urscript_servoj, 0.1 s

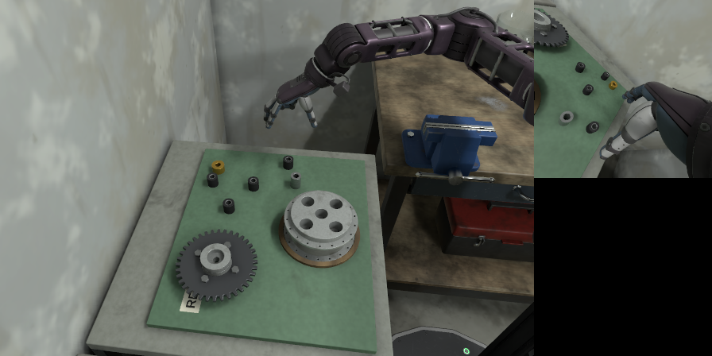R joints 77 74 -74 103 72 -60 28, 519 -335 144, 0 2 -100, 100 7 0, 81, tips 13 -11 103, 20 89 104, 5 90 105, -9 34 56, -18 32 50. Torso joints 673. Base. Camera 482 349 693, 9 -68 -73, -99 -12 -1
servoj([1.3453, 1.2930, -1.2972, 1.7897, 1.2536, -1.0501, 0.4871])
rq_move(0)
set_thumb([0.013, -0.011, 0.103])
set_index([0.020, 0.089, 0.104])
set_middle([0.005, 0.090, 0.105])
set_ring([-0.009, 0.034, 0.056])
set_little([-0.018, 0.032, 0.050])
set_torso([0.673])
set_base([0.000, 0.000, 0.0000])

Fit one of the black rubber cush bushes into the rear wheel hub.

servoj([1.3804, 1.2761, -1.3323, 1.7877, 1.2443, -1.0520, 0.4887])
set_thumb([0.013, -0.010, 0.103])
set_torso([0.672])
